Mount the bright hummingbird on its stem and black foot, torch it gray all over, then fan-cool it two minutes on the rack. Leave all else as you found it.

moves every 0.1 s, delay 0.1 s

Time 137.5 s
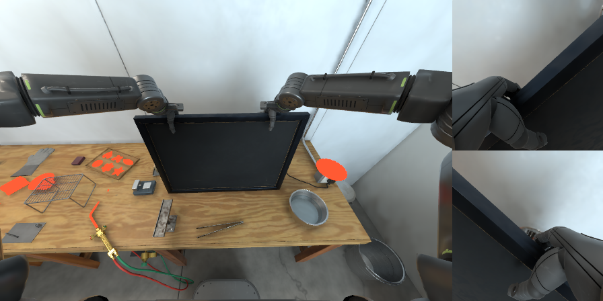C546 R539593376500600502496498600049t513508605i518570606m503569606r489569602l477568592e590532296 L446593372500600502504502400049t513492605i518429606m504432605r489431602l477430592e399531291 E500546

Rt500504500i500496500m500494500r500495500l500495500 Lt500496500i500504500m500505500r500505500l500505500
Rt500504500i500495500m500494500r500495500l500495500 Lt500496500i500504500m500505500r500505500l500505500
Rt500504500i500495500m500494500r500495500l500495500 Lt500496500i500505500m500505500r500506500l500505500
Rt500505500i500494500m500494500r500495500l500495500 Lt500496500i500505500m500505500r500506500l500505500
Rt500505500i500494500m500494500r500495500l500495500 Lt500495500i500506500m500505500r500506500l500505500
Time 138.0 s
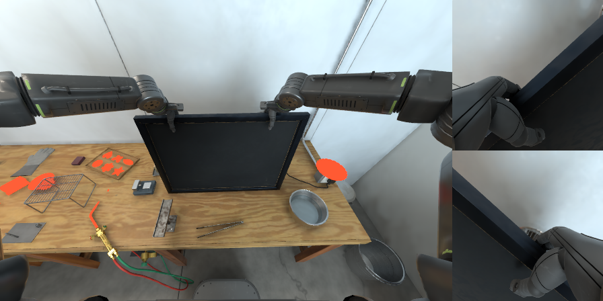C546 R539593376500600502496498600035t513514605i518563606m503559606r489561602l477560592e590532296 L446593372500600502504502400036t513486605i518436606m504440605r489439602l477439592e399531291 E500546

Rt500505500i500494500m500494500r500495500l500495500 Lt500495500i500506500m500505500r500506500l500505500
Rt500505500i500494500m500494500r500495500l500495500 Lt500495500i500507500m500505500r500506500l500505500
Rt500506500i500494500m500494500r500495500l501500500 Lt500495500i500507500m500505500r500506500l500505500
Rt500506500i500493500m500494500r500495500l500501500 Lt499495500i500507500m500505500r500506500l500505500
Rt500506500i500493500m500494500r500495500l500502500 Lt499495500i500507500m500505500r500506500l500505500
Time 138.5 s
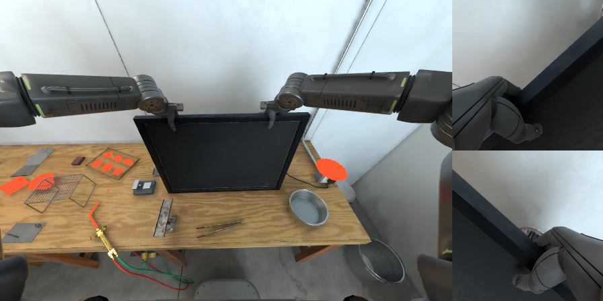C546 R539593376500600502496498600016t513523605i518552606m503549606r489552602l477556592e590532296 L446593372500600502504502400018t513478605i517447606m504448605r489449603l477447592e399531291 E500546

Rt499506499i500493499m500499499r500495500 Lt500495500i500507500m500505500r500506500l500499500
Rt499502500i500493500r500495500 Lt500494500i500507500m500505500r500506499l500498500
Rm500499499r500495500 Lt500499500i500507499m500505500r500501499
Rt501515495i499492496m501493498r501495499l500499500 Lt501491498i500506498m500502499r501503499l500501500
Rt504531486i499484491m501490496l500498500 Lt503475490i499512494m500504497r501504498
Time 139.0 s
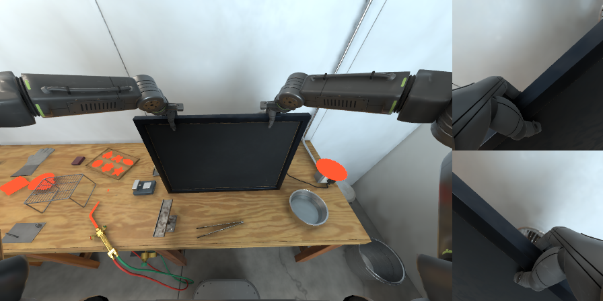C546 R539593376500600502496498600011t512524605i518547607m503547605r489546603l477557592e590532296 L446593372500600502504502400010t512477605i518454606m504454606r489453603l477447592e399531291 E500546

Rt506539478i498480488m501488494r501495498 Lt505463481i498518491m500508495r501505498l500502500
Rt505535481r501494497l501497499 Lt505463479i498522488m500511494r501507497l501503499
Rt504532483i494480489m501487493r501493497 Lt504467482i498523488m501512494
Ri496479489m501486493 Lt504469483r501509496
Rl500499500
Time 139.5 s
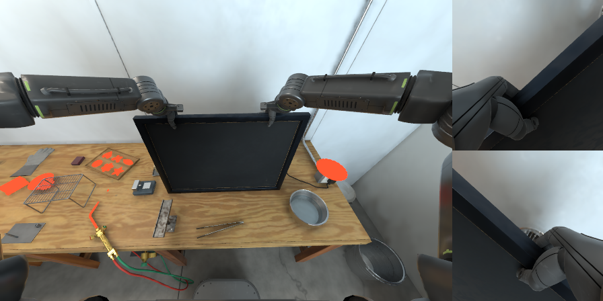C546 R539593375500600503496497600004t513530603i519547605m506547606r490547603l477553591e590532295 L446593372500600503504503400004t513469603i518453606m503453605r489453603l477449591e399531290 E500546

Ll500501500
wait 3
Rt506531484m504485492r501492496
R502496496
R502496495
hold
hold
Ri498478488m503484491
